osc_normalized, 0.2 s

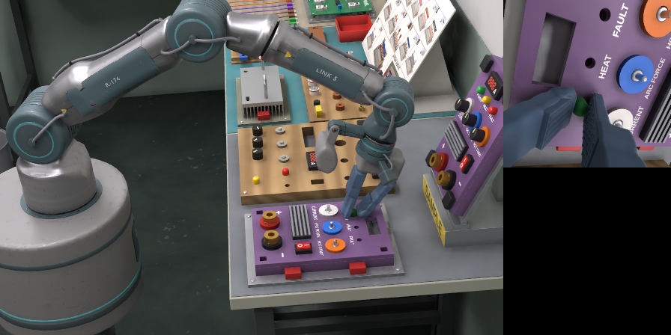R 560 -317 847, -31 9 -95, -90 28 33, 12. Base. Camera 1 -1546 1827, 24 81 -54, 94 -33 -7

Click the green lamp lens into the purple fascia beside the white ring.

[-0.001, 0.000, -0.005, 0.005, -0.007, 0.004, 0.39, 0.000, 0.000, 0.000]
